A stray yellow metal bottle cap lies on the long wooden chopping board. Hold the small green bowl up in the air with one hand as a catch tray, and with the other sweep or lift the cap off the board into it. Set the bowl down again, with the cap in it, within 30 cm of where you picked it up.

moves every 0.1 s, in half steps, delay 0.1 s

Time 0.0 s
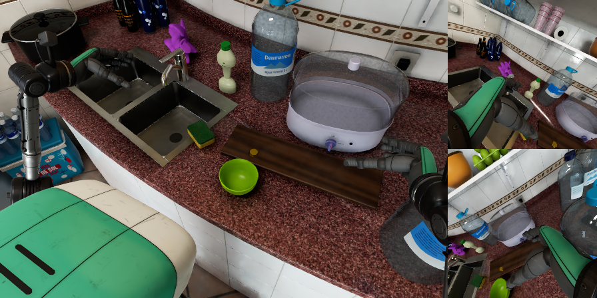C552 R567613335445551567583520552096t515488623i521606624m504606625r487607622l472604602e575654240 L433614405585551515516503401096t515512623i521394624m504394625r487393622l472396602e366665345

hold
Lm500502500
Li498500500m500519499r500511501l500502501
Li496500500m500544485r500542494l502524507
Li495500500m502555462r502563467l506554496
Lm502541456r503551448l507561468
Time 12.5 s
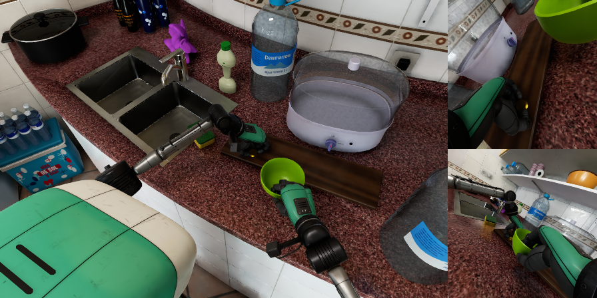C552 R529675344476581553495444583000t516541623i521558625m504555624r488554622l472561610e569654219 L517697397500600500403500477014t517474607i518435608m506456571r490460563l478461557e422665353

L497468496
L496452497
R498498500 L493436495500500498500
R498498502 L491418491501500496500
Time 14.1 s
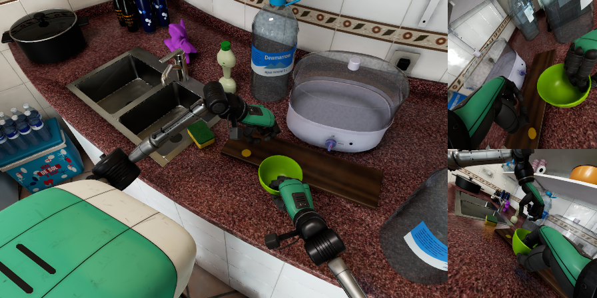C552 R528674347474583550495447585000t516541623i521558625m504555624r488554622l472561610e572647223 L521661381509600502403510476000t517466607i519445608m506457574r490460566l479461560e423656356

Lt500497500
Li500500499
L493512505t500505500i498489500
L484530516500500502500t500511501i498484500
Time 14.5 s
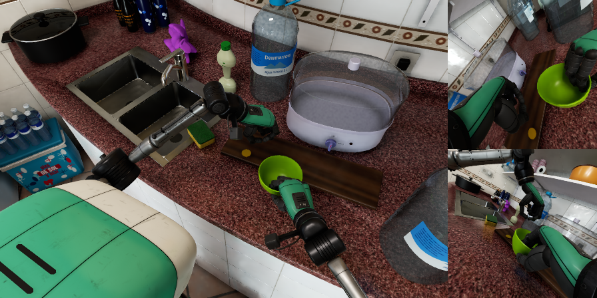C552 R528674347474583550495447585000t516541622i521558625m504555624r488553622l473561610e572647223 L521661381509600502403510476000t517463607i519447608m506457574r490460566l479461560e423656356

L475550528499500504500t499516500i498482500
L470562534499500506500t499510499i498487500
L467570537499500508500t499508500
L466570535499500508500t500504500
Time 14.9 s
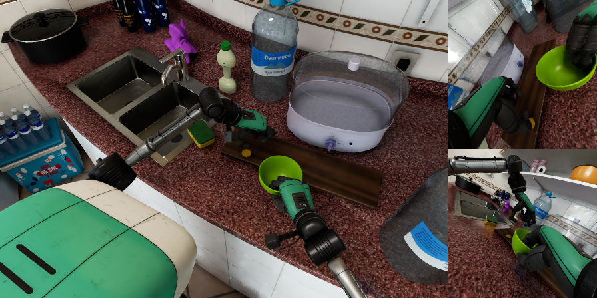C552 R528674347474583550495447585000t516541622i521558625m504555624r488553622l473561610e572648223 L516672387506600501403506476021t517478606i517427608m506456574r490460566l479461560e419660356

L468564533499500508500
L473554528499500506500
L479540523
Ri500488496l499499500 L484532516498500502500
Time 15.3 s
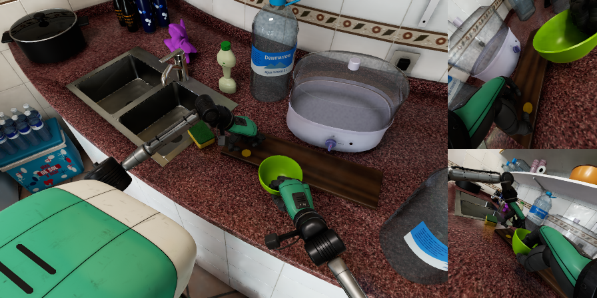C552 R528674347474583550495447585000t516541622i521558625m504555624r488553622l473561610e572648223 L510685394501600500403501476025t517481607i516426608m506456574r490460566l479461560e415664355

L489518510
hold
hold
L500500500
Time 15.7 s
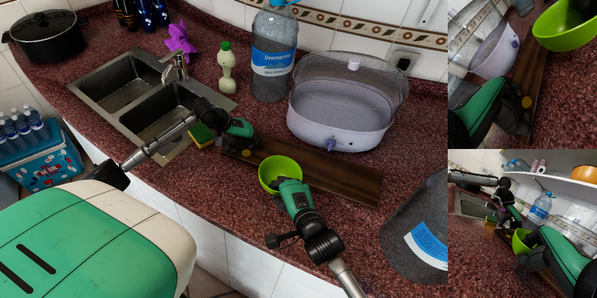C552 R528674347474583550495447585000t516541623i521558625m504555624r488553622l472561610e572648223 L508689395500600500403500476025t517481607i516426608m506456574r490460566l479461560e413666355

hold
L502504502
L512522502
L519538504
L515540504
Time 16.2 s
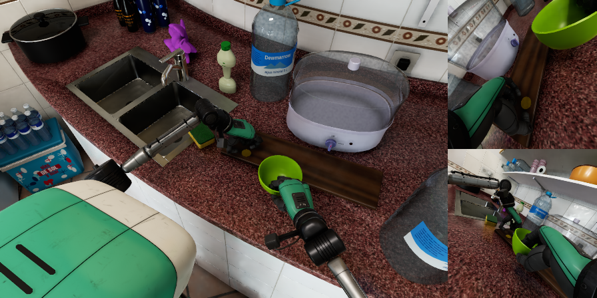C552 R528674347474583550495447585000t516541623i521558625m504555624r488553622l472561610e572647223 L509692396500600500403500476025t517481607i516426608m506456574r490460566l479461560e414666355

L506530503502502500500
L502516500
hold
L500500498
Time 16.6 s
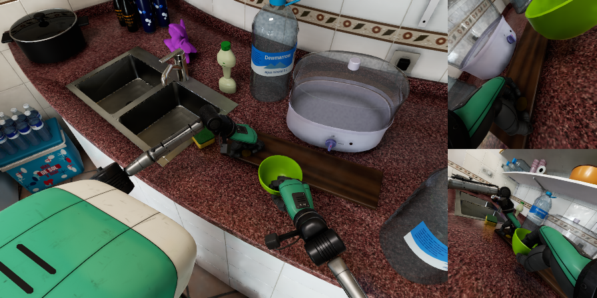C552 R528674347474583550495447585000t516541623i521558625m504555624r488553622l472561610e572648223 L511697396500600500403500477025t517481607i516426608m506456574r490460566l479461560e416668353

hold
Lt500497500i501503500
L498498500498498502500t500495500i501504500
L498496498i501505500
Li500505500
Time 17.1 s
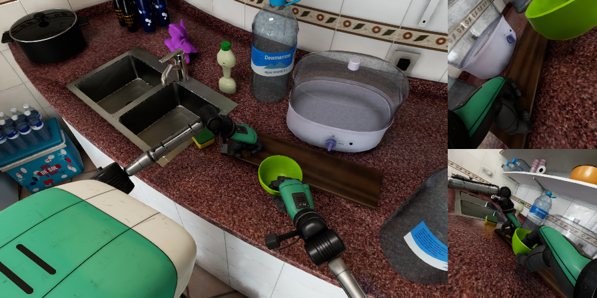C552 R528674347474583550495447585000t516541623i521558625m504555624r488553622l472561610e572648223 L511697396499600500403499476020t517478607i517429608m506456574r490460566l479461560e416668353

Lt500498500i500505500
Lt500498500i500505500
Lt500500499i500501500
Li500501499m500500499r500500499l500500499
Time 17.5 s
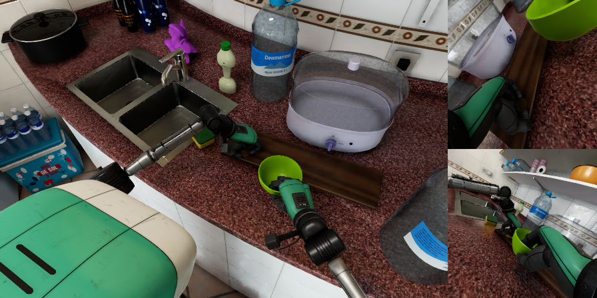C552 R528674347474583550495447585000t516541623i521558625m504555624r488553622l472561610e572648223 L511696396499600500403499476016t517476607i517434608m506457574r490460566l479461560e416668353

Lm500500497r500500498l500500498
Lt500499500i500502499
Lm500500497r500500498l500500498
Li500502500
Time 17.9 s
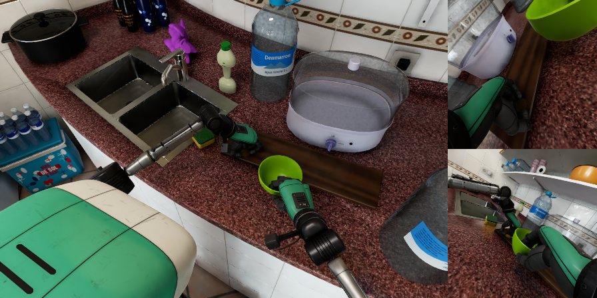C552 R528674347474583550495447585000t516541623i521558625m504555624r488553622l472561610e572648223 L511697396499600500403499476016t517476606i517434607m506456572r490460564l479461558e416668353

hold
L500498500
Rl501498500 L498490500
L498478498
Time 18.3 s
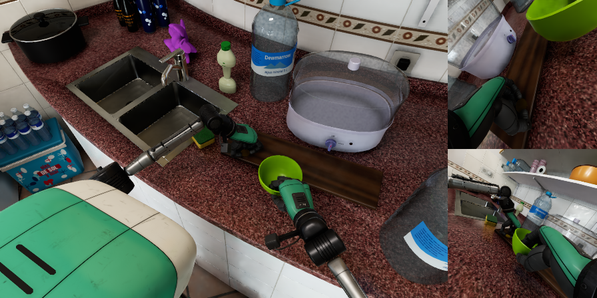C552 R528674347474583550495447585000t516541623i521558625m504555624r488553622l472561610e572648223 L511696396499600500403499476015t517475606i517435608m506456570r491460563l479461557e416668353

L496458497t500499500i500502500
L493442495500500498500
R498498502 L491424493499500496500t500498500r499499499
R497498504 L490410489501500496500
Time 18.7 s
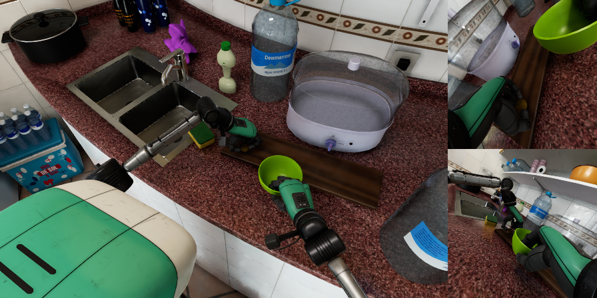C552 R528674347474583550495447585000t516541623i521558625m504555624r488553622l473560610e572647223 L510687395500600500403500476014t517475607i517435608m506457570r491460563l479461557e415665355

R495498507498500500500e506490511 L495402480501500494500e496466515
R495498507e506494511 L506402471501500492500t500499499
R497498506 L526418452501502492500
R499498504498500498500 L544440434501502492500
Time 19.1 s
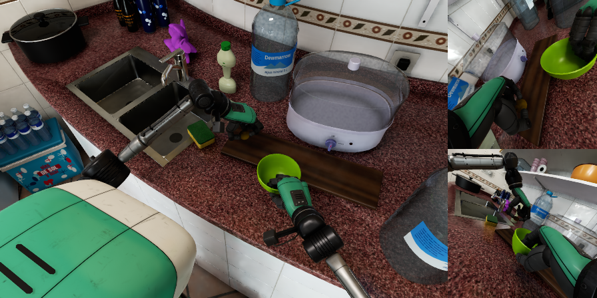C552 R527674348474583549495448585000t516541623i521558625m504555624r488553622l473560610e573646225 L510667391505600501403505476014t517474607i517435608m506457570r490459562l478461557e415659357

R499498504 L558468422503500492500
R497498504 L564490421503500492500
R495498505 L561502427501500494500
R497498504 L552502439501500494500
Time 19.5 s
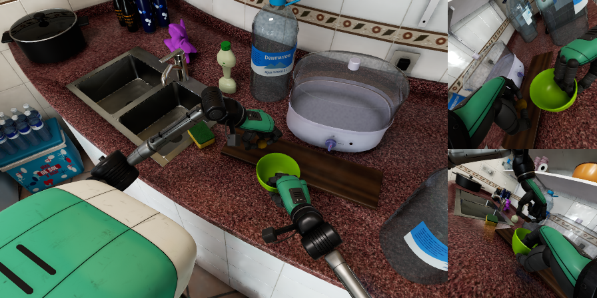C552 R526674349475584548495449586000t516541623i521558625m504555624r488553622l473560610e574647227 L522661375511599503403512477014t517474607i517435608m506457570r490459562l478461557e421658356

R497498504498500500500t500515494i499488495l499499500 L542502452
R497500504 L529502464499502496500
L515500480
hold
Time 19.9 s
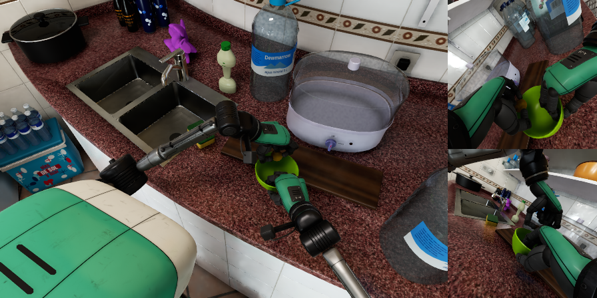C552 R526674350474584547495450586000t516541623i521558625m504555624r488553622l472560610e573650229 L530661365514599503404514478014t517474607i517435608m506457570r490459562l478461557e428659354

R498498500
hold
hold
L497516494
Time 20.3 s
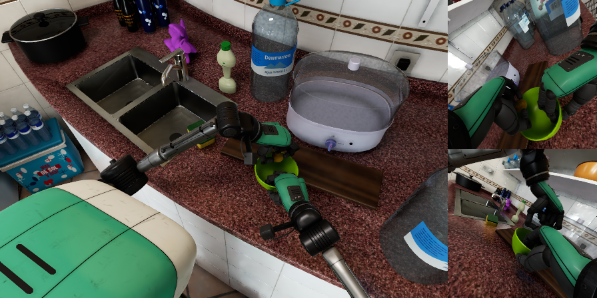C552 R526674350474584547495450587000t516541623i521558625m504555624r488553622l472560610e573651229 L531661365514599503404514478014t517474607i517435608m506457570r490459562l478461557e428659353

L496534488
L496544486
L497542490
L499534494
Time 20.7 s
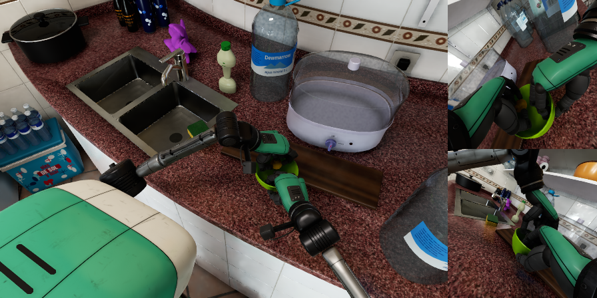C552 R526674350474584547495450587000t516541623i521558625m504555624r488553622l472560610e573651229 L530668363514599503404515478014t517474607i517435608m506457570r490459562l478461557e426663353

L500526498
L500518498i500501500
Lt500501500i500499500
Lt500502500i500498500
